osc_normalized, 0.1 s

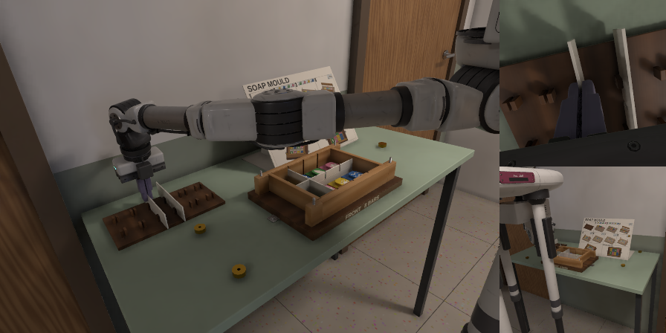R 800 451 50, 12 -1 -99, -2 -100 1, 2. Base. Camera 77 634 445, 73 -53 -44, -61 -79 -7

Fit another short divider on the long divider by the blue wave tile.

[-0.003, -0.008, 0.069, 0.000, 0.000, 0.000, 1.00, 0.000, 0.000, 0.000]
